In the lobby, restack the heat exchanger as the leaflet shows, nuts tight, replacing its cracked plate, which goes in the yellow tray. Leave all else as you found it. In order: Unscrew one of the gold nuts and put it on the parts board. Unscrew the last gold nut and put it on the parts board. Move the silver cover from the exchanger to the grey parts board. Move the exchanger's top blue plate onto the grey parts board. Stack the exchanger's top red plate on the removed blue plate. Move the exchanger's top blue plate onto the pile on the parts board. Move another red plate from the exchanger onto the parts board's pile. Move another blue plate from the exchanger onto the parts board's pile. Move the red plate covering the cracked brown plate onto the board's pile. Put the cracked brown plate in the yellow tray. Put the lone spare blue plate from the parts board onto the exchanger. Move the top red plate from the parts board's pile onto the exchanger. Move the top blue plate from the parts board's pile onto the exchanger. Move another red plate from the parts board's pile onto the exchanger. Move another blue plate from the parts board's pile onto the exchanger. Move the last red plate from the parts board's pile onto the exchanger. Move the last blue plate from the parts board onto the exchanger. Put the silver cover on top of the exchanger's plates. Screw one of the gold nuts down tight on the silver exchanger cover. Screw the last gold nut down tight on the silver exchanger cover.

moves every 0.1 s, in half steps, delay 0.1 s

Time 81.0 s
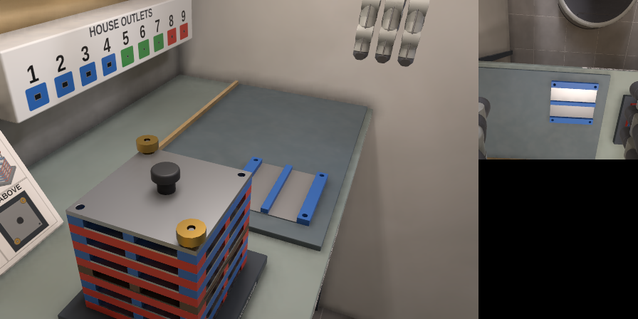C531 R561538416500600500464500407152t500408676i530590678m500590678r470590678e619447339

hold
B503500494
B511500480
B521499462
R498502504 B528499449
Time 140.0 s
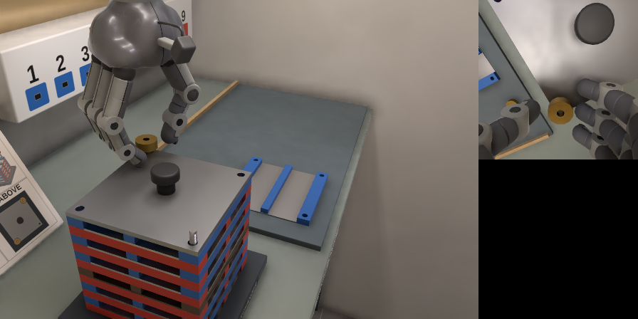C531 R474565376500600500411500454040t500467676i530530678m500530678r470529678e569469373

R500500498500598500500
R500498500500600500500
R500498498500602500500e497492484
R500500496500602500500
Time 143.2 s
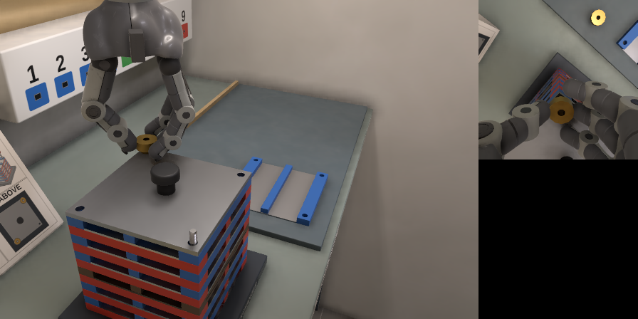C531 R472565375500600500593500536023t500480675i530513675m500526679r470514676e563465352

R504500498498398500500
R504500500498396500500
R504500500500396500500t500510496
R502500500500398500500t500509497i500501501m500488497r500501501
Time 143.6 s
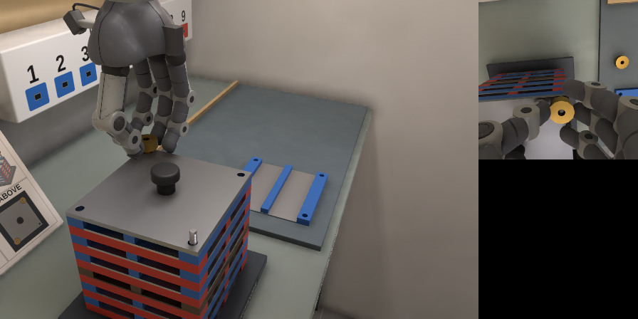C531 R473565375500600500539500592022t500480675i530513675m500525679r470513676e565465358

R502500500498398500500t500508497
R502500502498398500500
R502500502498398500500t500507497i500501500m500489497r500501500e510506527
R502500502498398500500t500506498i500501500r500501500
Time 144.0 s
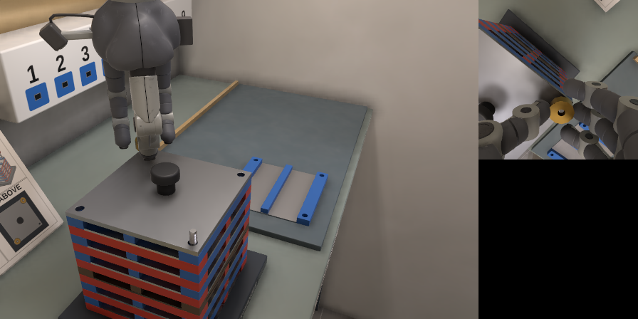C531 R474565375500600500462500592023t500480675i530514676m500525679r470515677e566466362

R500502502498398500500t500505498i500502500m500490497
R500502500500398500500t500507498i500501500m500489497
R500500500500396500500t500508497m500489497
R500500500498396500500t500510497i500498500m500488497r500499500
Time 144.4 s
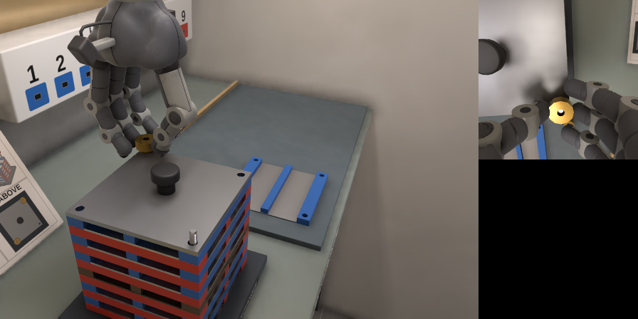C531 R474565376500600501407500538023t500479676i530515676m500525679r470515677e568467367

R500500500498398500500t500511496e504512528
R500500500500400500500r500498499
R498502500500402498500t500510497r500499500
R498502500500402498500t500508497i500501500m500489497r500501500
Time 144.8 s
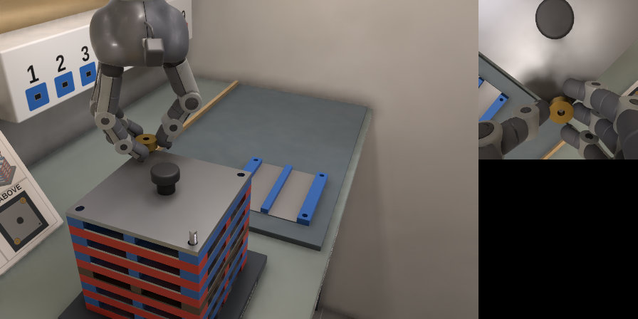C531 R474565376500600500412500453023t500479675i530513676m500525679r470514676e569469373

R498502500500402500500t500506498
R498502498500402500500t500506498i500502500m500490497
R498502498500402498500t500505499i500502501r500502501e500516524
R498502498500402498500t500506498
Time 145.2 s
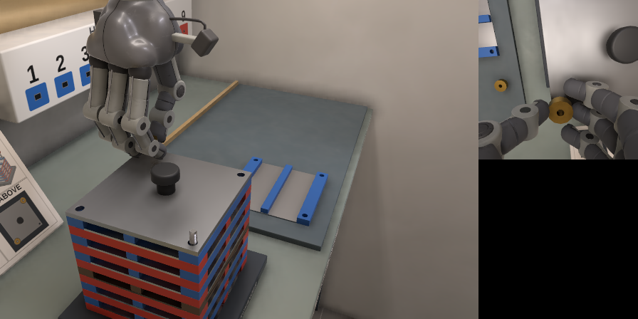C531 R473565376500600500469500405023t500478676i530515676m500524679r470515677e569472377

R498502498500402500500t500509497i500499500m500490497r500499500
R498502498500402500500i500499500r500499500
R498502498500406498500t500507498m500492498
R498502498500420498500t500502499i500501500m500497499r500501500
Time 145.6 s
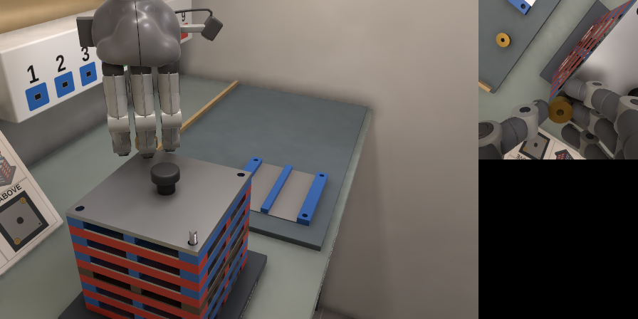C531 R473565376500600500542500409023t500478676i530515677m500524679r470515677e569474381

R500502498500442500500t500499500m500501500
R500502498500488500500t500498500i500503500m500502500r500503500
R502502500500534500500t500497500i500504500m500503500r500504500e500500502
R502500500500568500500t500496500i500505500m500504500r500505500
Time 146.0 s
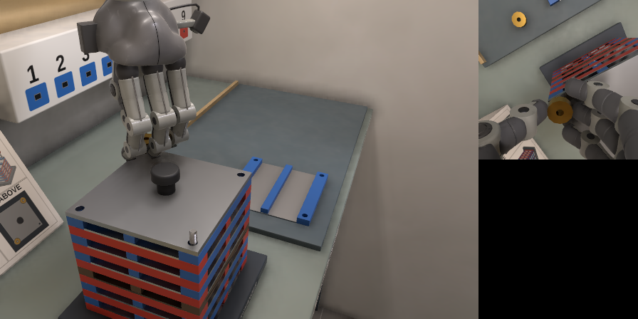C531 R473565376500600500557500418027t500476676i530516677m500526679r470517677e569475381

R504500502500588500500t500491500i500512501m500507500r500511501
R502498500500596500500m500503500r500510501
R502498498500598500500t500495500r500508501
R502500500500598500500i500504500m500499499
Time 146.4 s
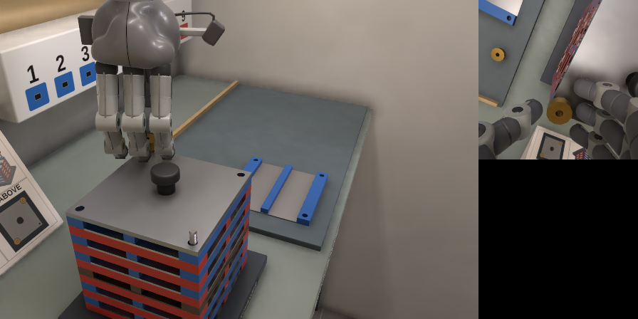C531 R473565376500600500484500401040t500468676i530528678m500531679r470528678e569472378

R502500500500598500500i500502500e501492486
R502498498500598500500
R502500500500596500500
R500500498500596500500
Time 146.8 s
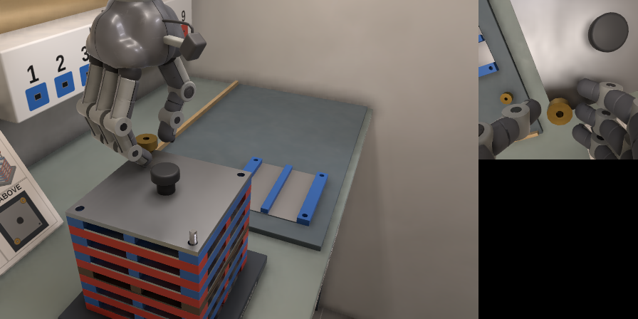C531 R474565376500600500426500432039t500468676i530530678m500530678r470529678e569471375

R500500498500598500500
R500500498500598500500
R502498498502600500500e499492484
R500498498502602500500
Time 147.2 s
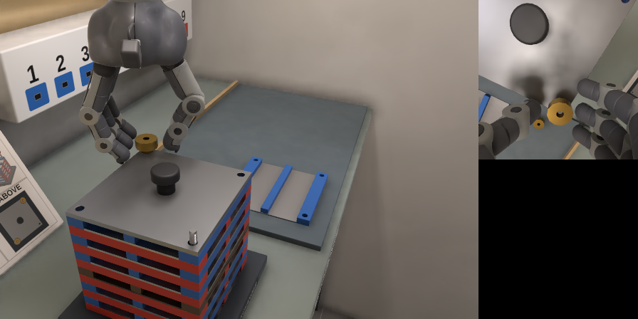C531 R474565376500600500400501502039t500468676i530530678m500530678r470529678e568468370

R500500498500602502500
R498500498500602502500
R498498498500602500500
R498498498500602500500
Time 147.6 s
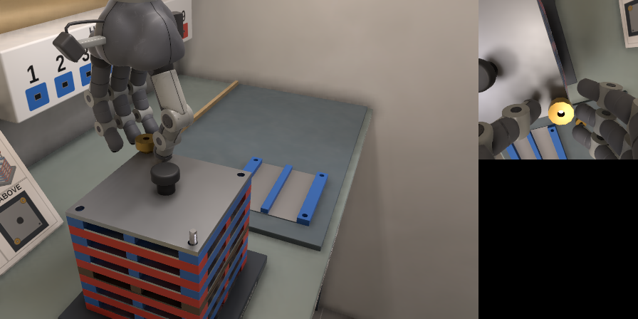C531 R474565375500600500439500579039t500468676i530530678m500530678r470529678e567466364

R498500500500602500500
R498500500500602500500
R498500500500602500500e495496486
R498500500500602500500
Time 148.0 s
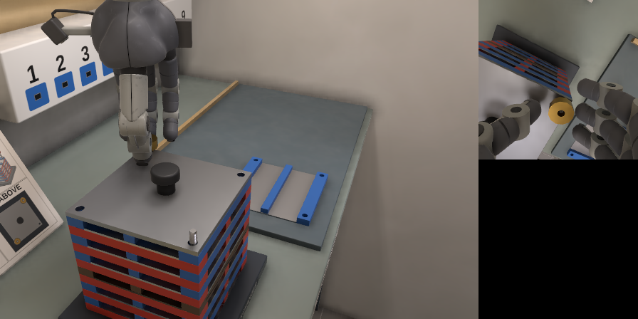C531 R473565375500600500513500599039t500468676i530530678m500530678r470529678e566465360

R500500502502604500500
R500500502502602500500
R498500500500602500500
R498500502500602500500
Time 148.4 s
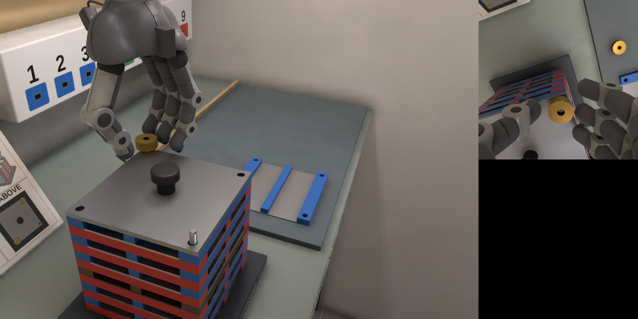C531 R473565375500600500574500567039t500468676i530530678m500530678r470529678e565465356

R500500502500602500500e495500484
R500500502500592500500t500508500i500493500m500493500r500492500
R500500502502572500500t500502499i500500501m500499500r500499500
R500500500502548500500t500507498i500498499m500497499r500497499
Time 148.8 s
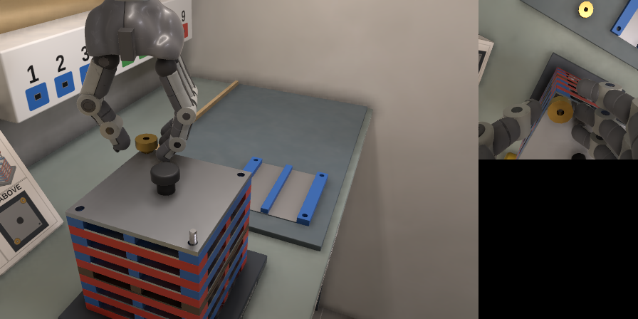C531 R473565376500600500600500500034t500471676i530527678m500528678r470526678e563465352

R500500500500522500500t500506500i500495500m500495500r500495500
Rt500504500i500495500m500496500r500495500
Rt500503501m500501501
R500500500t500503500i500495500m500502500r500496500
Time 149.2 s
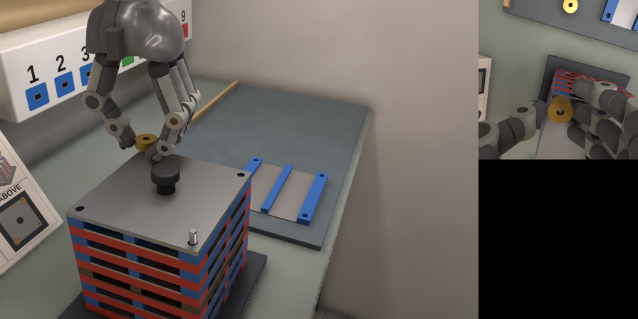C531 R473565376500600500599500485027t500476676i530523678m500526678r470522678e563465350

Rt500503499i500498499m500497499r500498499
R500500500500490500500t500509497i500496499m500493499r500495499
R500500500500468500500t500514495i500494498m500490498r500494498
R500500498500442500500
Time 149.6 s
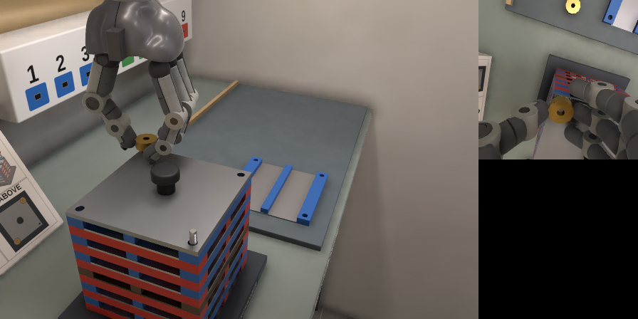C531 R472565376500600500600500496023t500479675i530519677m500526678r470517677e563465351

R502498498500416500500i500495498m500489497r500495498
R504498498500402500500t500512496i500497499r500497499
R504500498500398500500m500488497e510500527
R504500500500398500500
